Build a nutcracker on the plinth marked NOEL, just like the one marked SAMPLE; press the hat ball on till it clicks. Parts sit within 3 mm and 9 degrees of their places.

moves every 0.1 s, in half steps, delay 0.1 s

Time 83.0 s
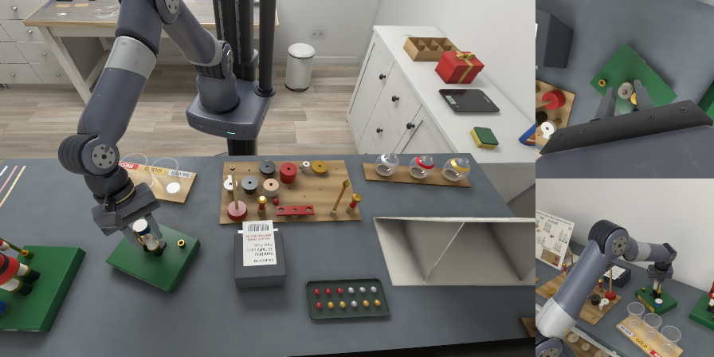C552 R440641312522594474423500436035e444549401

R514434514500498500500
R534426528500494503500
R556432545502492507500
R573446556504490508500
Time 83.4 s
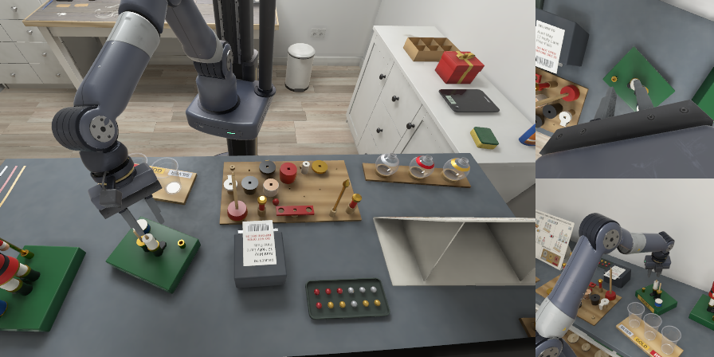C552 R445627316521594475425499434035e447543407

R579454561505488507500
R582460564506488508500
R582468564506486508500
R584476565505486507500
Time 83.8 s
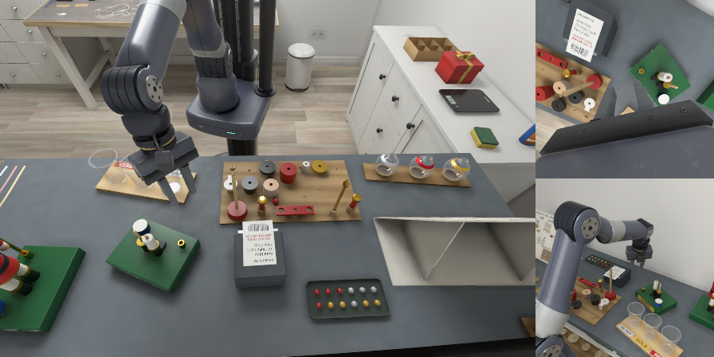C552 R463618329517597480431497428035e456534419

R582480567505488507500
R584486568506486508500
R585492567506486508500
R587496568505486507500
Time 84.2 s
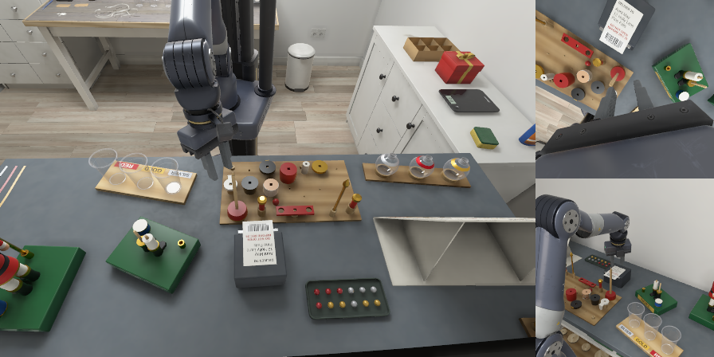C552 R482615344512598485439496421035e463529430

R585502567506486505500
R585510567508486506500
R585518567508486506500
R584526565506488505500
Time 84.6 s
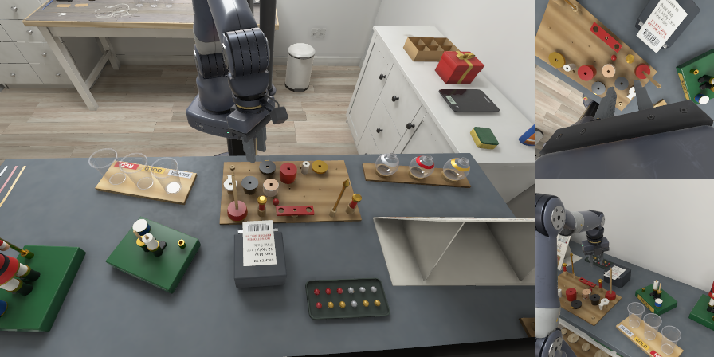C552 R501616358508599491448496415035e468527437

R581534563506488505500
R576544562506488505500
R574552558506488505500
R570558557505488504500
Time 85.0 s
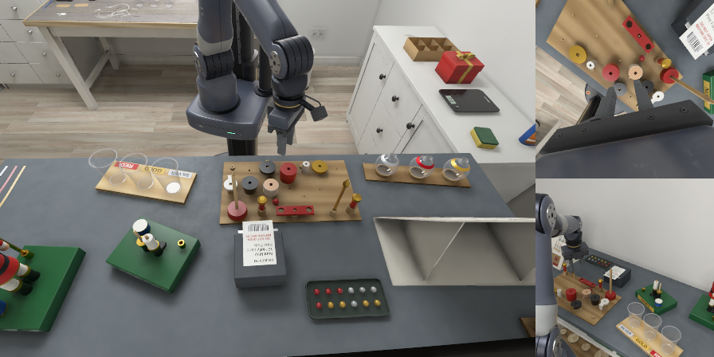C552 R519625372503600495456497410035e475527438

R567564554506488502500
R559562547506490502500
R549560538504492501500
R534554528504494501500
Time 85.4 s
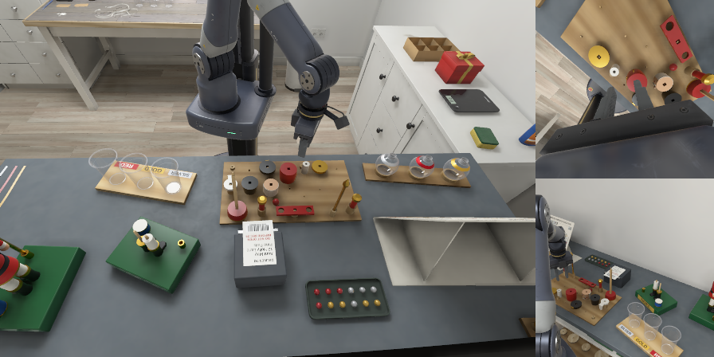C552 R534638383500600499464500407035e485531435

R517548514
R506538505
R500526503
R499514502
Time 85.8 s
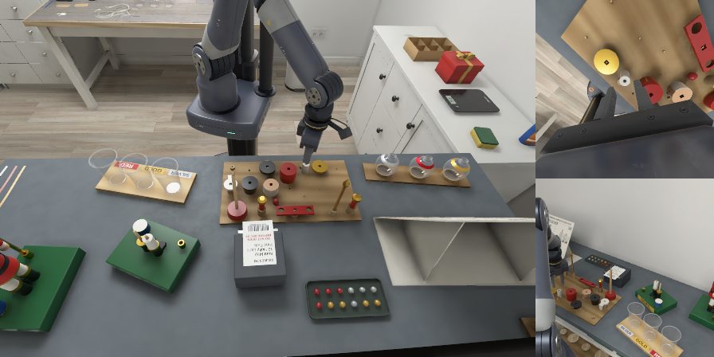C552 R537648385500600501465501406035e491535431

R497510500
hold
hold
R499498502
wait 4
R497500500
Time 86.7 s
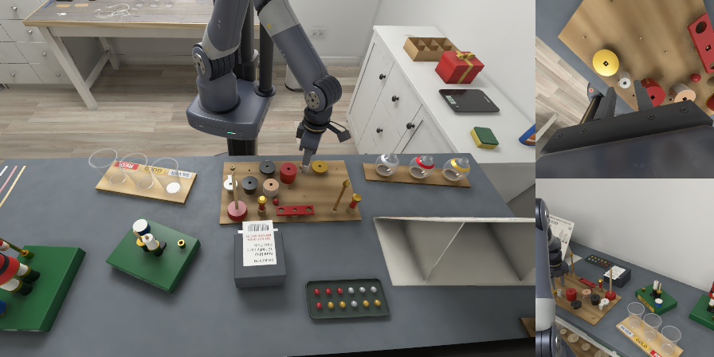C552 R537650385500600501465501406035e492536430

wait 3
R497510500
R497522500
R499534502
R499540502
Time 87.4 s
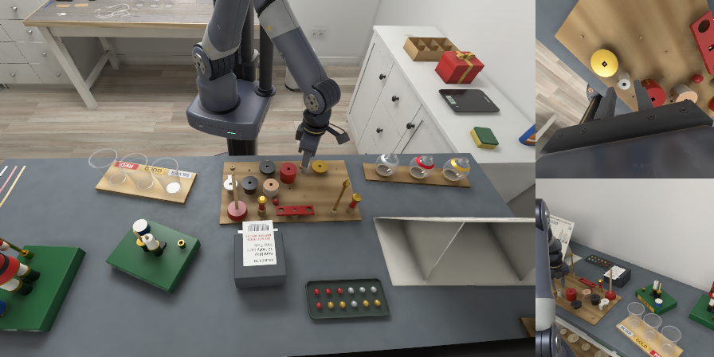C552 R537654385500600501465501406035e494537428

R500532500
R499520502
hold
hold
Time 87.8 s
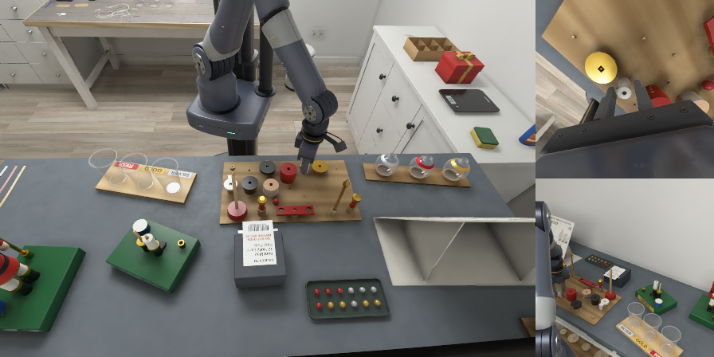C552 R537660385500600501465501406035e496539426

hold
R497500500500498500466
hold
hold
hold
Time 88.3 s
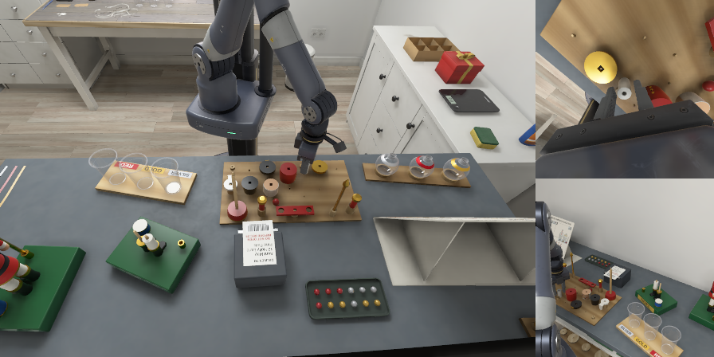C552 R537660385500600501466501406035e496539426

hold
hold
hold
hold
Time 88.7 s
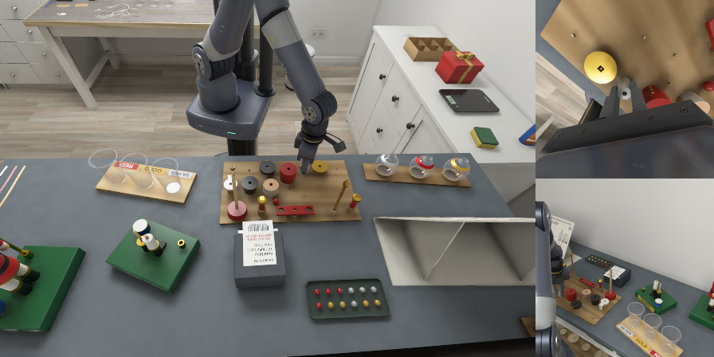C552 R537660385500600501466501406021e496539426

R499492502
R499478502
R494456498
R486430491
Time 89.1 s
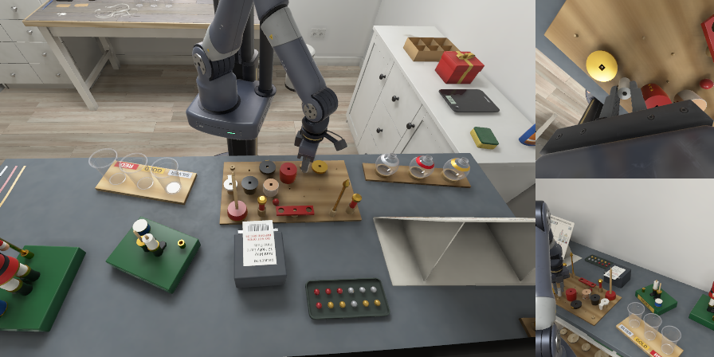C552 R537657385500600501466501406021e495538427

R471416481
R455412470
R443416465500502500500
R439416461
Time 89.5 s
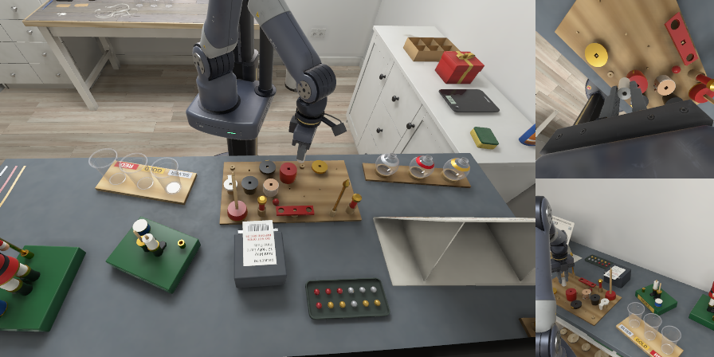C552 R530639380500600501466501406021e486532432

R435420459
R432424456
R427430454
R423440451
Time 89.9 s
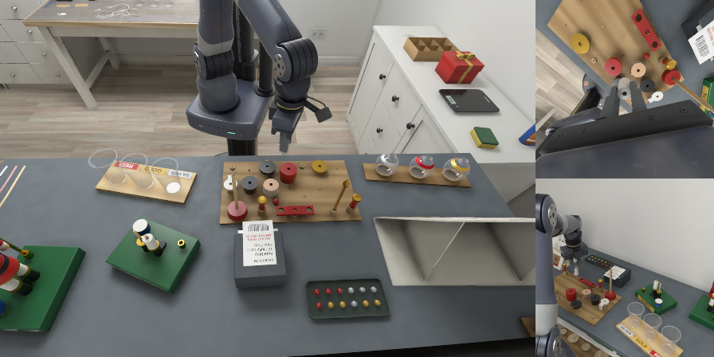C552 R515622371501600501465501406021e476528436

R420448449
R416458445
R410468442
R408480441
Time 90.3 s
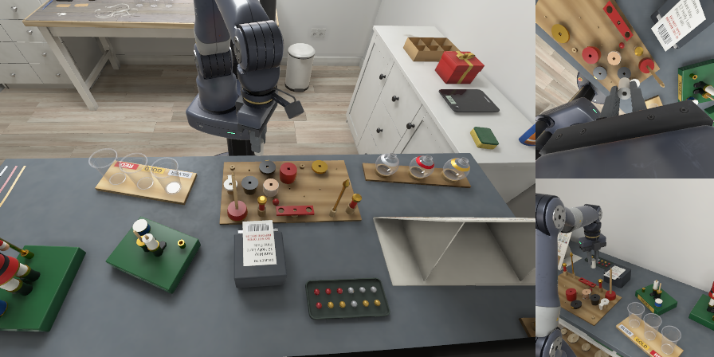C552 R498611359501600501465501406021e470528435

R407490440499502502500
R408500441
R408508441
R408514441
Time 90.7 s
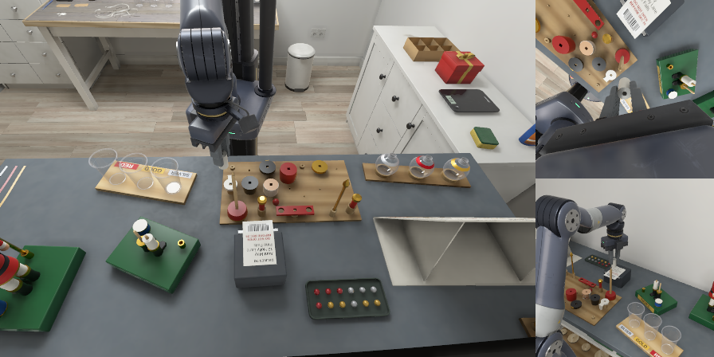C552 R477610345501600501465501406021e465530428

R410518442
R410522442
R410528442
R414530443
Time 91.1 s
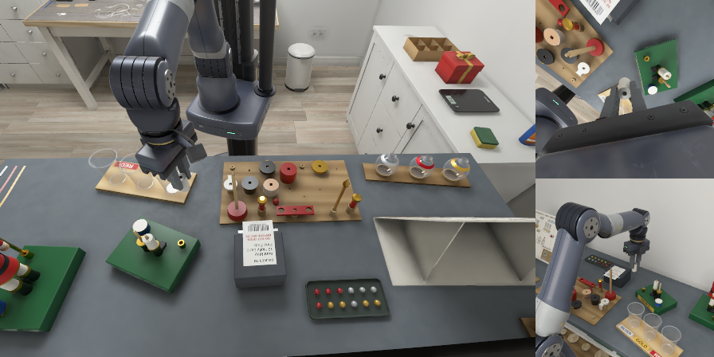C552 R458614332501600501465501406021e459536416

R419530447
R428528455499502502500
R442524464
R457518474
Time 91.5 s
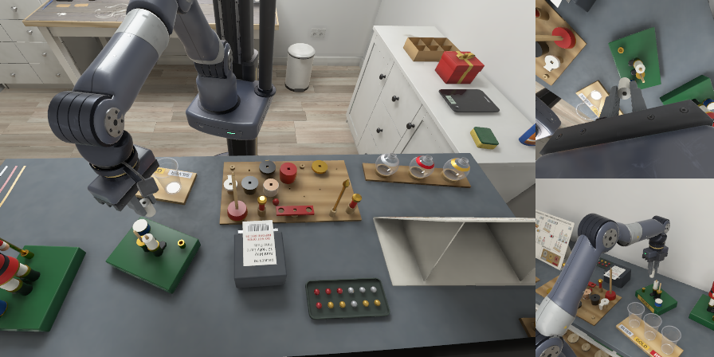C552 R441621321501600501464501407021e452545404

R469512481500500500500
R478508486
R487506494
R493502499
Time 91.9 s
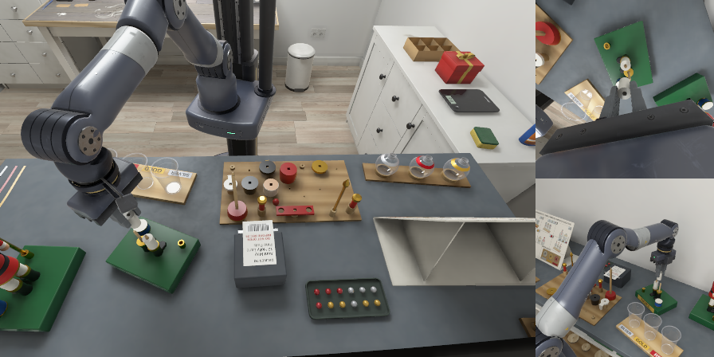C552 R434624316501600501464501407021e448551399

R497500500
hold
hold
hold
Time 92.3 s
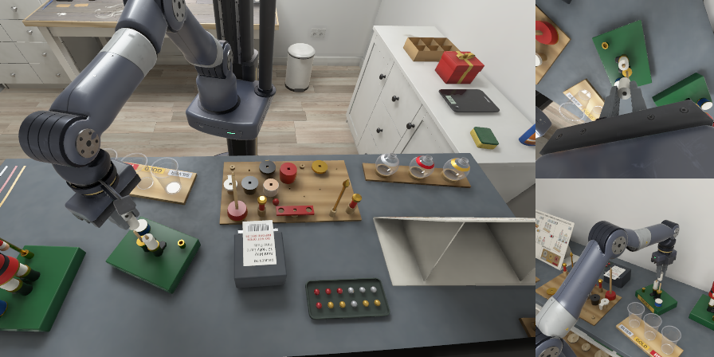C552 R434624316501600501464501407021e447551398

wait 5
R494504500
R488512498
R488520498
R493522499
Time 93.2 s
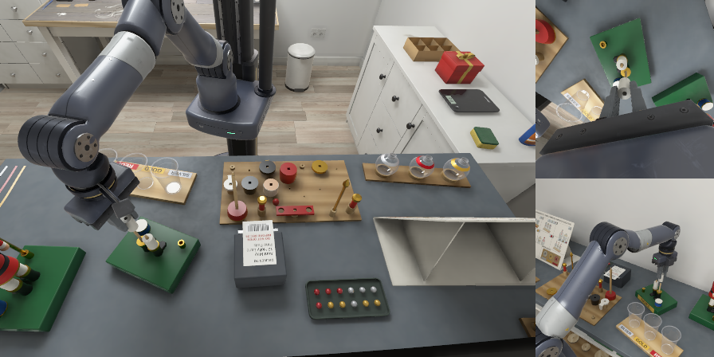C552 R432627315501600501464501407021e447553397

R499520502
R500522503
R500530503
R497542503
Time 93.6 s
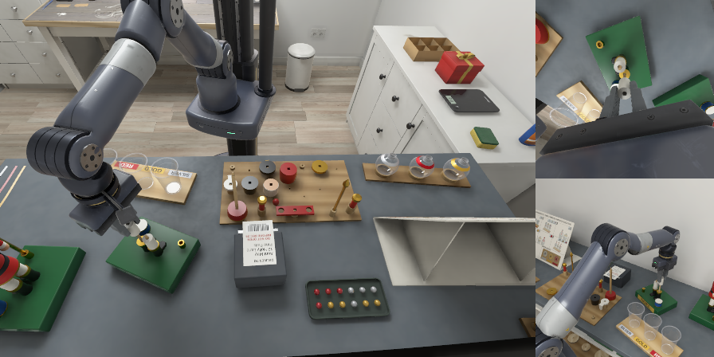C552 R432632315501600501464501407021e446553396

R499544502
R500540503
R500530503
R500516503
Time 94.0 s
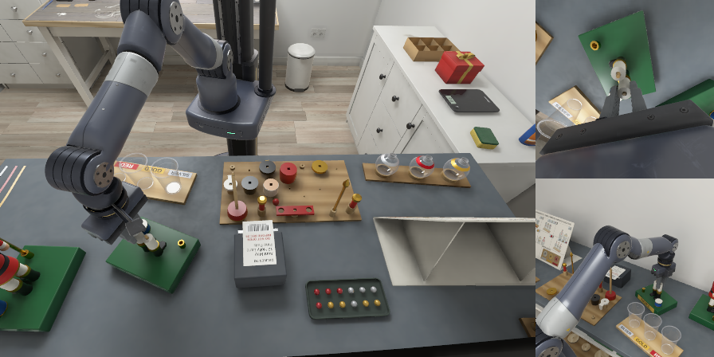C552 R432642315501600501464501407021e446556394

R499506502
hold
hold
R499500502500500500510
R499500502500500500509
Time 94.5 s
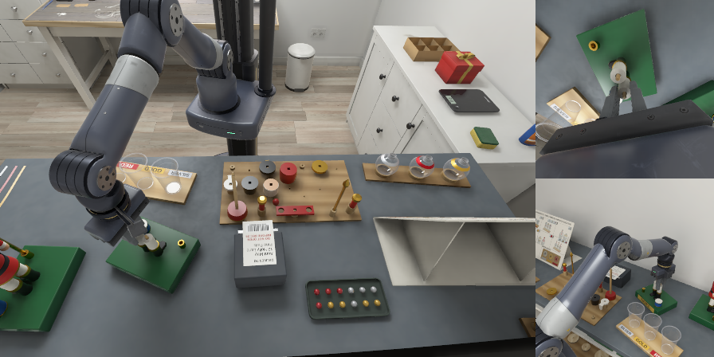C552 R432643315501600501464501407021e446557394

hold
hold
R500492503
R500480503
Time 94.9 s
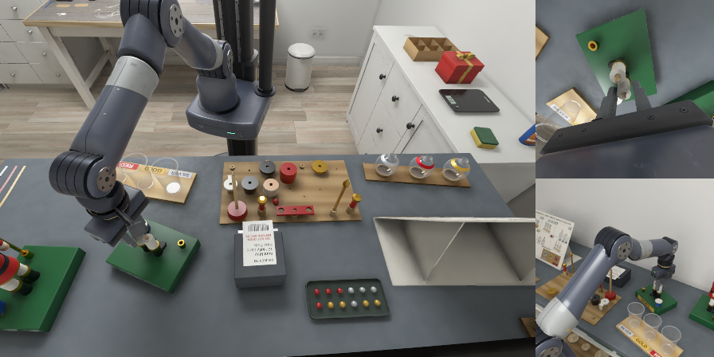C552 R432643315501600501464501407030e446557393

R503462505500498500500
R512440510500496500500
R533430520500492497500
R558434533500486494500
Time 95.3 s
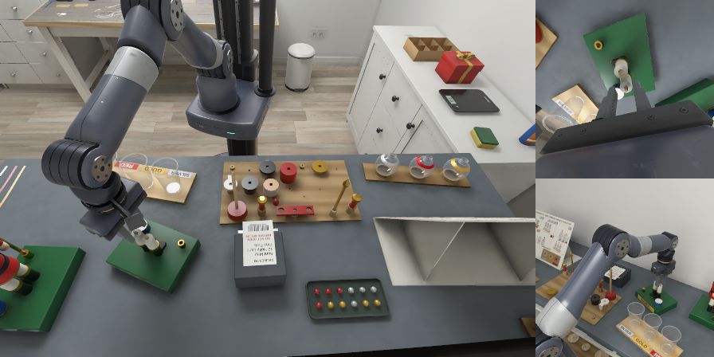C552 R433635316501600501465501406030e447554396

R575442545501482493500
R578450547501482493500
R581452547499480492500
R582454548499480492500
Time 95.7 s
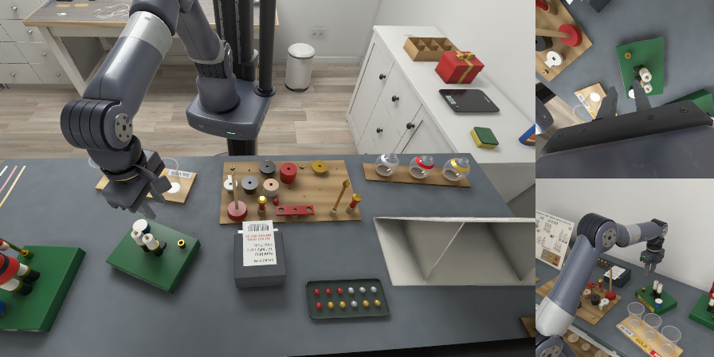C552 R448622324505600501477502403030e453544405

R584456550499480492500
R585460551499480492500
R582462548499480492500
R582464548498480490500
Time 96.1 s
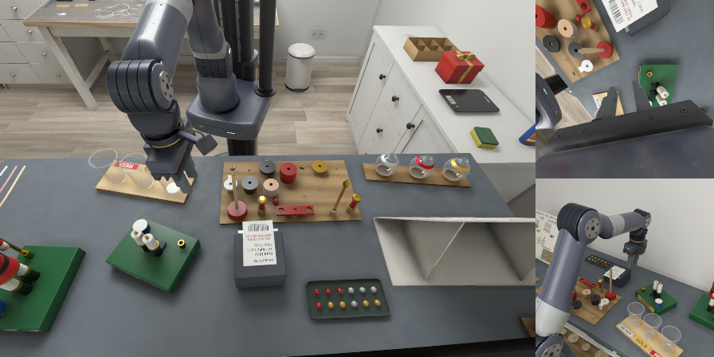C552 R467613334511599501492502400030e459535416

R576472546499482492500
R564484539499484492500
R545500527500488494500
R521520515500494497500
